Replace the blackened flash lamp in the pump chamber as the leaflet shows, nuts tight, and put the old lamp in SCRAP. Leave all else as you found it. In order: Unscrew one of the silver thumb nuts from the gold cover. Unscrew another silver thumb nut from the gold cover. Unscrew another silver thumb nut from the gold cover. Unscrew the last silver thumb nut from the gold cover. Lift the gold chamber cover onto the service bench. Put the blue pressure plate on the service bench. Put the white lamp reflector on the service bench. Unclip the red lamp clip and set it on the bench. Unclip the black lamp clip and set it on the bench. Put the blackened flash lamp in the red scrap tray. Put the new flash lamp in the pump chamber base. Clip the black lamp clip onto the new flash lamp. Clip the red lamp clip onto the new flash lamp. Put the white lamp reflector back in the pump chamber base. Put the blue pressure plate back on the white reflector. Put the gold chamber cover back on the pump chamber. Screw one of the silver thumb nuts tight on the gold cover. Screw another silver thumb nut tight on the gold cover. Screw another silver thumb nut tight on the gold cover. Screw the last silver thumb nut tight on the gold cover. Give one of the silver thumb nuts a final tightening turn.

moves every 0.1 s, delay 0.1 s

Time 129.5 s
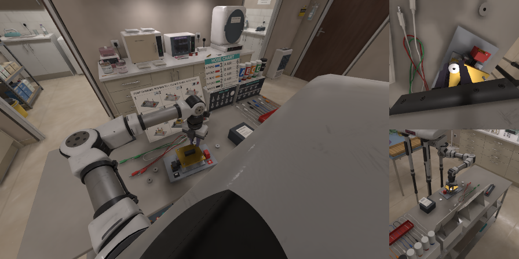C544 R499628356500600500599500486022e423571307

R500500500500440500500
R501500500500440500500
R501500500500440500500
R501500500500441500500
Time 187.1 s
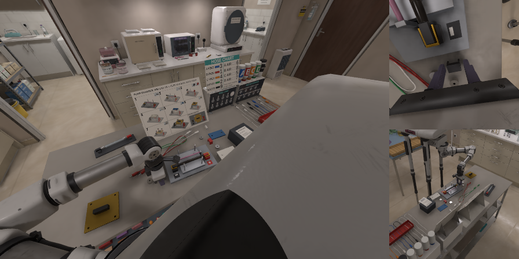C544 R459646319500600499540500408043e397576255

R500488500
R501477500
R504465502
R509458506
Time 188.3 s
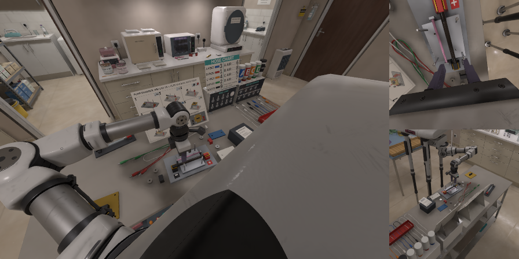C544 R488621336499600499540500408043e411560289

R519508511
R510510506
R504506502
hold
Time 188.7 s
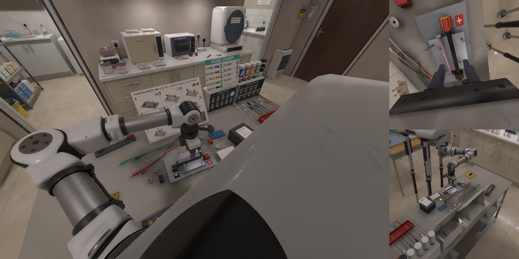C544 R494624339499600499540500408043e415561296

hold
R499500500500500500477
hold
R500500500
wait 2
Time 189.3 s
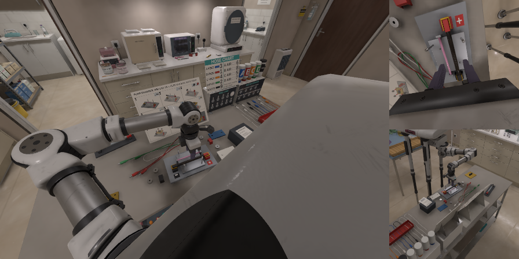C544 R494624339499600500540500408027e415561295

hold
hold
R500506500
R500514500
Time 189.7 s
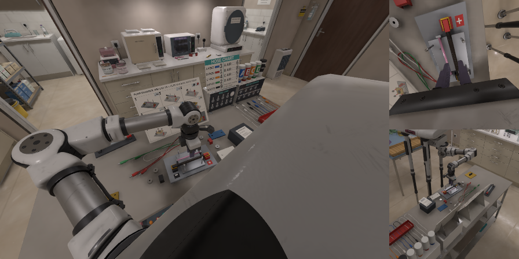C544 R494625339499600500540500408020e415562296

R500520500
R501523500e499515503
R501522500
R500519499
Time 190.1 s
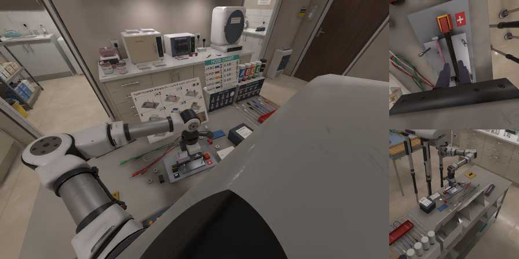C544 R494635339499600499540500408020e415568297

R500514499
R500510500
hold
R500502500
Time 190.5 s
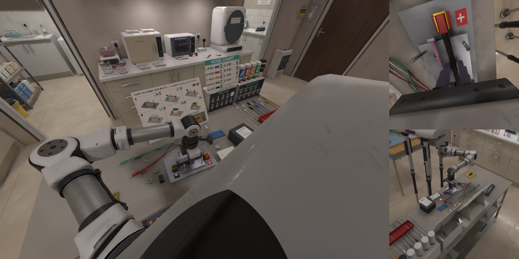C544 R494639339499600499540500408020e415570297

hold
hold
R500500500500500500489
hold
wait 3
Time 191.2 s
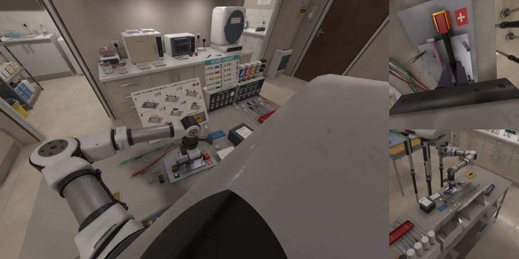C544 R494639339499600500540500408012e415570297

hold
R500499500
R500493500
R500485500
R500473501500499500500
R501462503500497500500
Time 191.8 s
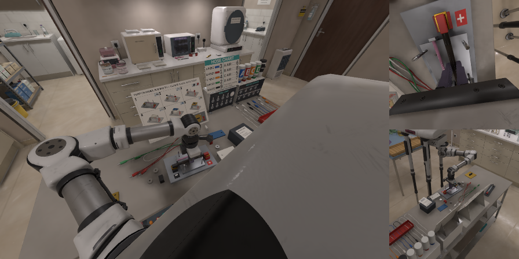C544 R494635339499600500540500409012e415566296

R503456508500497500500
R505456514500497500500
R509469523500497500500
R512485531499497500500
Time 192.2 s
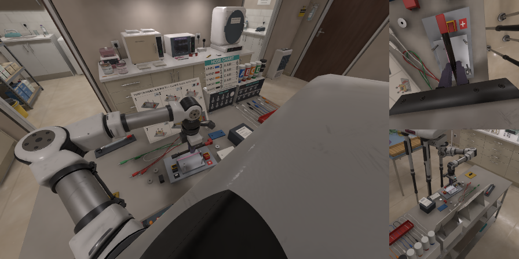C544 R496616346500600500545500411012e419558299

R511500528
R507509519500499500500
R504509509501499500500
hold
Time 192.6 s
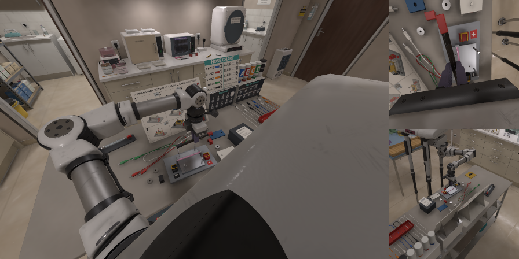C544 R500617354500600499547499412012e424559305

hold
hold
hold
B501498496
B503495486
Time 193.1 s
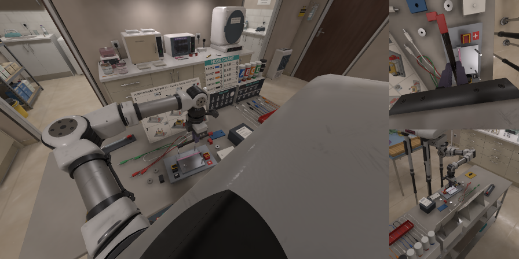C544 R500617354500600500547500412012e424559306

B505491475
B507486464
B509482454
B510479444
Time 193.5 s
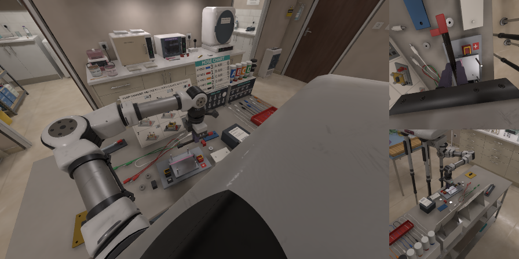C544 R500617354500600500547500412012e427559308

B512476437
B513474432
B513472428
B513471425
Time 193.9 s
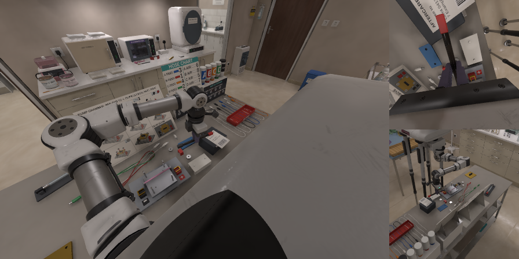C544 R500617354500600500547500412012e424559305

B513471424
R500500500 B513471425
B513472428
B512475433
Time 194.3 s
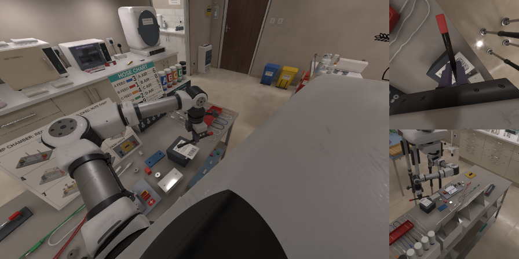C544 R500617354500600500547500412012e427559309

B511477440
B510480448
B509484457
B506488467
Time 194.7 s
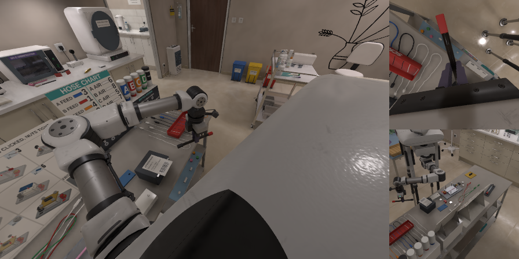C544 R500617354499600499547500412012e426559307

B504492478
B502496489
hold
hold
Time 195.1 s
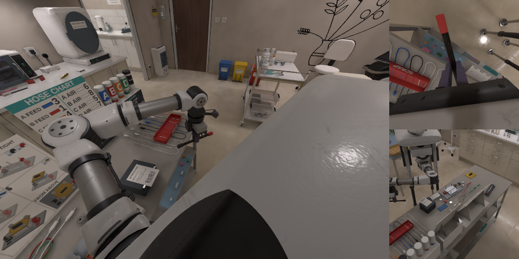C544 R500617354499600500547500412012e424559305

hold
hold
R488500515500495500500
R476500529500490500500
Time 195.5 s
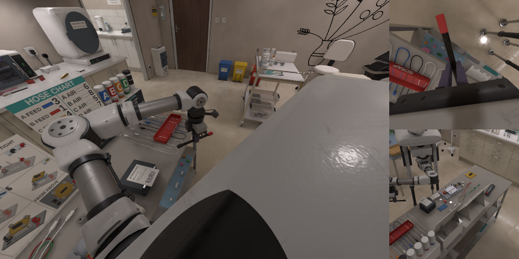C544 R498617357500600500550500413012e424559305

R470501536500487500500
R469501538500486500500
R469500539500487501500
R469500538500487501500
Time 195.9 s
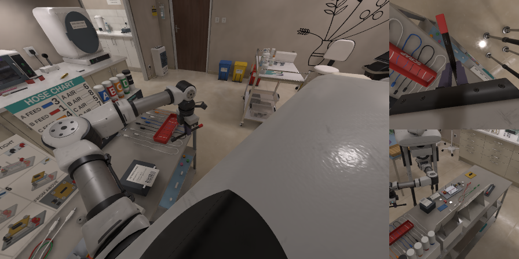C544 R485617373500600499566500425012e424560306

R468501538500486500500
R468501539501486500500
R469500539501487501500
R469501539500487501500
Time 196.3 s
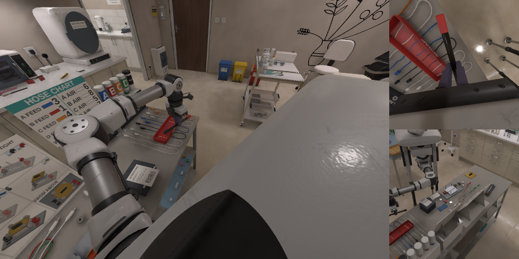C544 R473617388500600499578499438012e429561310

R470505537500486501500
R472512534501486501500
R481526524501487501500
R490537513501488500500
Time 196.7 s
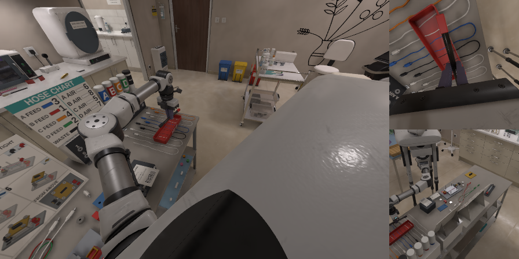C544 R460621403500600499589500455012e436566317

R496536506501490500500
R499527501501493501500
R501515500500496501500
hold
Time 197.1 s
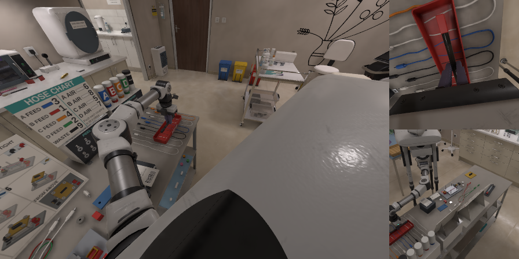C544 R459635405499600499594500467012e437572318

R500500500
hold
hold
hold
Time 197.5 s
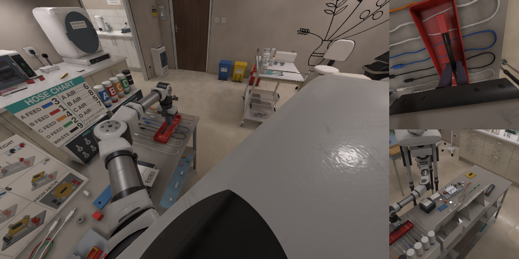C544 R459635405499600499595500468012e437572318

R495506500501499500500
R490513499
R491520499500499500500
R496522499
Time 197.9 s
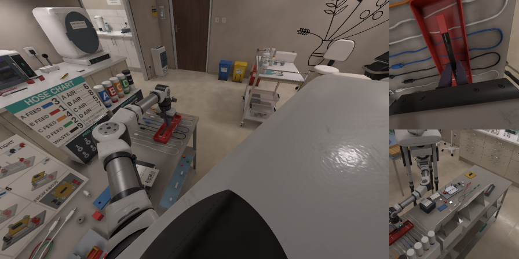C544 R456641405499600500595501469012e436575317

R499517500
R500511500
R500508500
R500506500
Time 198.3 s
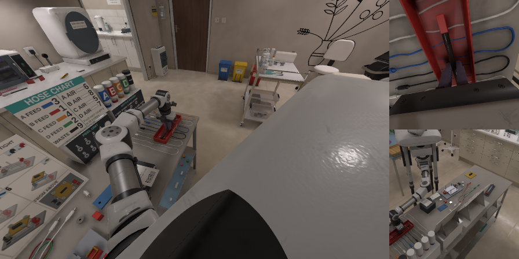C544 R456646405499600500595501469012e436578317

R500503500
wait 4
R500500500
R500501500
R500502500
R500500500
hold
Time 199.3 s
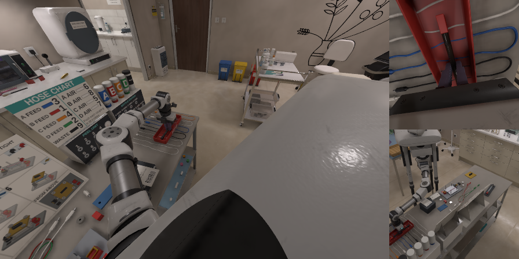C544 R456647405499600500595501469012e436578317

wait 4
R500500500500500500514
R499500500
hold
hold
hold
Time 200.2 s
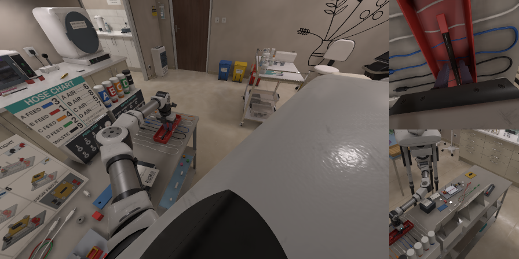C544 R455647405499600500595501469026e436578317

R500495499
R500489500
R500485500
R501485500
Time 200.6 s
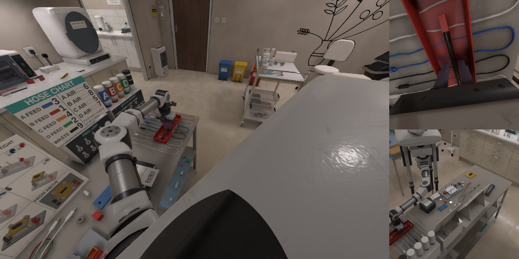C544 R455643405499600500595501469026e435576317

R500481500
R500475500
R499465498500501500500
R498455495500503500500
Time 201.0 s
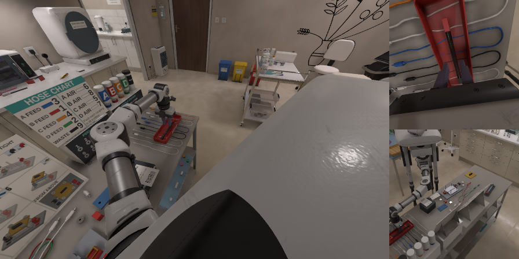C544 R455629404499600500595501468026e435570316

R494449491500503500500
R491450484499502500500
R487461473499503500500
R481475462500503499500
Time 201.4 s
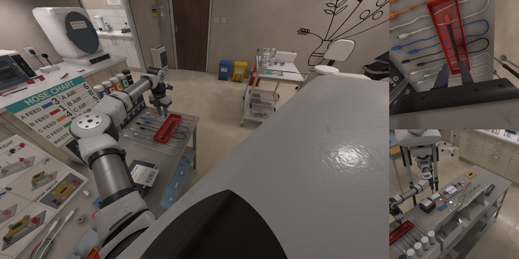C544 R452612397499600500593501464026e429559310

R478487458500502499500
R479496459499502500500
R484504469499502500500
R490510480500502499500
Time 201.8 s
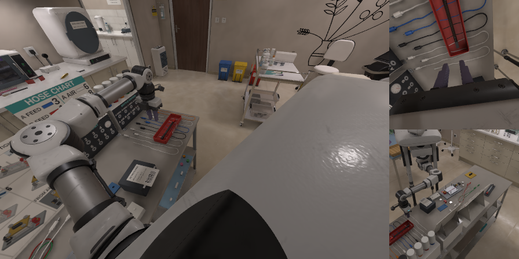C544 R443609380499600500592501461026e416556295

R496510490
hold
R500501500
hold
hold
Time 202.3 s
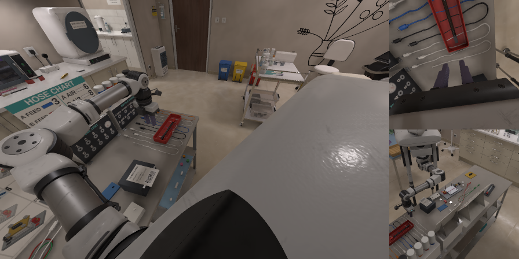C544 R442611378500600500592500460026e414557292

B499501504
B498505512
B495509524
R499500499500500500500 B492513535
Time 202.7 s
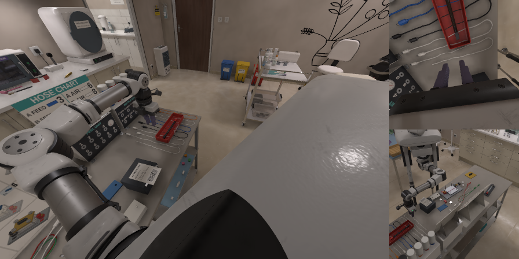C544 R442612378500600500592500460026e415557294

B490516545
R500499499 B489520554
B487522561
B485524567
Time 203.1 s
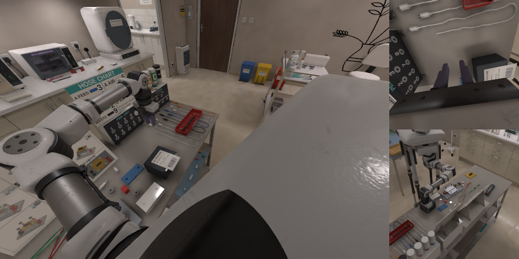C544 R442612378500600500592500460026e417557296

B483526572
B483527575
B483527576
B483527575
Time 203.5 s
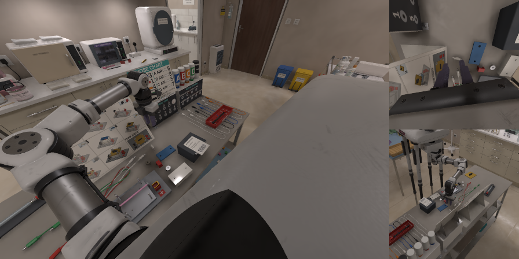C544 R442611378500600500592500460026e414557292

B484526573
B485524569
B486522563
B488520555
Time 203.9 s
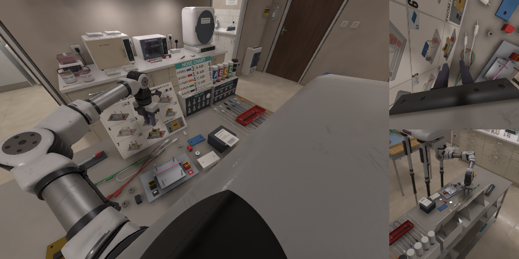C544 R442611378500600500592500460026e416557296

B490517546
B492514537
B495510527
B497505515
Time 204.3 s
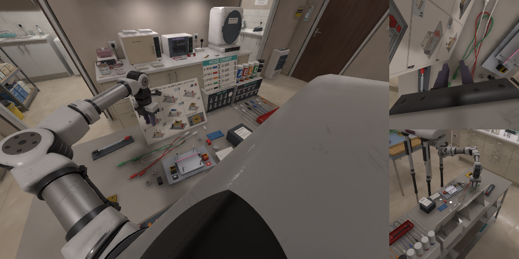C544 R442611378500600500592500460026e414557292

hold
hold
hold
hold
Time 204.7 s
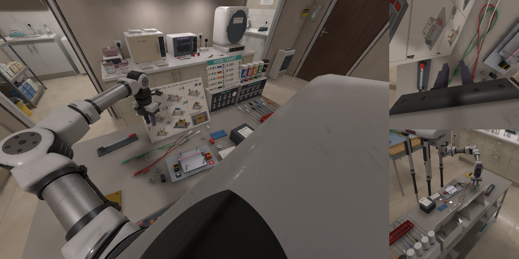C544 R442611378500600500592500460026e414557292

R480500498500504500500
R461500496500508500500
R450500495500510500500
R448500495500511500500
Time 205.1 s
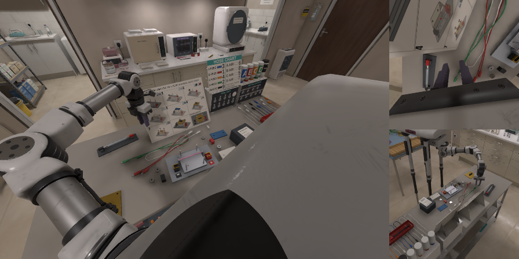C544 R428611377500600500587500451026e411558288

R447501495499511500500
R447501496499511500500
R447500495500511501500
R448502495500511501500
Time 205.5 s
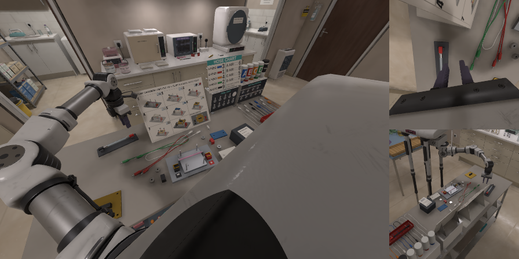C544 R402611374500600500577500436026e408560285

R452509496500511500500
R458520497500511500500
R472534498500511501500
R487543499500510501500
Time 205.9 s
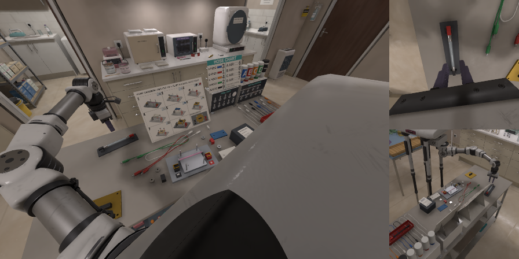C544 R387622373500600499565500424026e408566285

R497539500500508501500
R500529500500506500500
R501515499
R500505500
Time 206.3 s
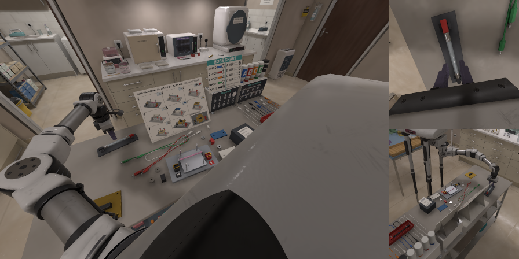C544 R387633373500600499559500420026e407572285

hold
hold
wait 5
R500508501
R499516502
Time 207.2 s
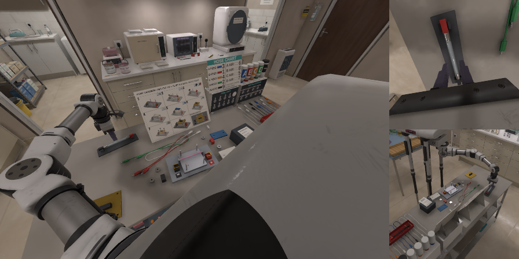C544 R387634373500600500560500420026e407573285

R499520502500501500500
R500519501
R500515500
R500510500
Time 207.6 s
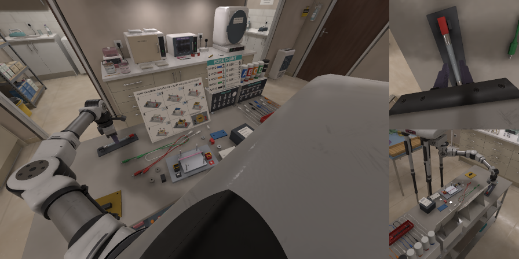C544 R387642374500600499559500419026e407577286

R500505500
hold
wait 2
R499500500500500500483
hold
